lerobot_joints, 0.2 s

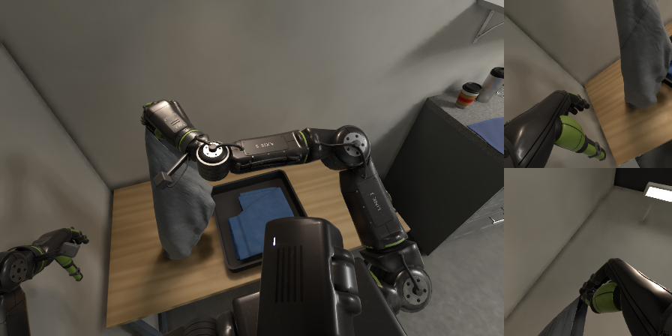R joints 126 -3 -86 83 30 -58 88, 499 236 631, 75 44 -49, 42 25 87, 0, tips 15 43 124, 22 50 126, 5 50 126, -12 47 122, -27 48 109. L joints -44 81 91 110 94 -100 13, 322 482 407, 0 -4 -100, -100 -1 0, 81, tips 15 -1 126, 21 -95 126, 4 -99 126, -12 -98 122, -28 -97 106. Torso joints 451. Base. Camera -65 127 1029, 64 -16 -75, -29 -96 -4
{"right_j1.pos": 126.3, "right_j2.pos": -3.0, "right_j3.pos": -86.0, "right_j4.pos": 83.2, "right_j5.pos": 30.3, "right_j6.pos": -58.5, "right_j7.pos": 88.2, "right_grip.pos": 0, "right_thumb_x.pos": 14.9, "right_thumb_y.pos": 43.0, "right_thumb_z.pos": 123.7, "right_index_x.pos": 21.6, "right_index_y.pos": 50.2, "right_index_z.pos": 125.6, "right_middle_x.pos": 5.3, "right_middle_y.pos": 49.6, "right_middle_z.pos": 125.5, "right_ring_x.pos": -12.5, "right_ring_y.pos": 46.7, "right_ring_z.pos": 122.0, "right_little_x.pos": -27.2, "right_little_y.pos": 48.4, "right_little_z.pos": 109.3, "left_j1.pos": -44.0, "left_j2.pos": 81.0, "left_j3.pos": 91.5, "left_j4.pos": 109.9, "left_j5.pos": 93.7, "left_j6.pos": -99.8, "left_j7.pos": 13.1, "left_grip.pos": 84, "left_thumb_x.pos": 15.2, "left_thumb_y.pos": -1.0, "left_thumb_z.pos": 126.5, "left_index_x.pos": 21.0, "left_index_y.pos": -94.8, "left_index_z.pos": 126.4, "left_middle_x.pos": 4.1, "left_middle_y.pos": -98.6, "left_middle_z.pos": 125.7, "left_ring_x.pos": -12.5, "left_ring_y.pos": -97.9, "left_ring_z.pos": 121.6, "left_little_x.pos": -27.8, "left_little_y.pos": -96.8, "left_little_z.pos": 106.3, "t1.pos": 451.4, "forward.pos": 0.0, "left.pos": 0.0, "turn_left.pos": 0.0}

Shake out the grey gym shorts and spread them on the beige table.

{"right_j1.pos": 125.9, "right_j2.pos": -1.2, "right_j3.pos": -85.0, "right_j4.pos": 83.4, "right_j5.pos": 31.3, "right_j6.pos": -54.7, "right_j7.pos": 86.5, "right_grip.pos": 0, "right_thumb_x.pos": 21.2, "right_thumb_y.pos": 84.1, "right_thumb_z.pos": 96.6, "right_index_x.pos": 17.7, "right_index_y.pos": 23.5, "right_index_z.pos": 110.7, "right_middle_x.pos": 4.8, "right_middle_y.pos": 37.7, "right_middle_z.pos": 118.5, "right_ring_x.pos": -12.5, "right_ring_y.pos": 47.5, "right_ring_z.pos": 122.0, "right_little_x.pos": -27.1, "right_little_y.pos": 48.4, "right_little_z.pos": 109.3, "left_j1.pos": -43.8, "left_j2.pos": 80.9, "left_j3.pos": 90.6, "left_j4.pos": 108.9, "left_j5.pos": 95.6, "left_j6.pos": -98.3, "left_j7.pos": 14.1, "left_grip.pos": 88, "left_thumb_x.pos": 15.0, "left_thumb_y.pos": 3.5, "left_thumb_z.pos": 124.0, "left_index_x.pos": 21.0, "left_index_y.pos": -96.2, "left_index_z.pos": 125.2, "left_middle_x.pos": 4.1, "left_middle_y.pos": -95.6, "left_middle_z.pos": 125.7, "left_ring_x.pos": -12.5, "left_ring_y.pos": -96.9, "left_ring_z.pos": 121.7, "left_little_x.pos": -28.1, "left_little_y.pos": -97.5, "left_little_z.pos": 106.0, "t1.pos": 451.4, "forward.pos": 0.0, "left.pos": 0.0, "turn_left.pos": 0.0}
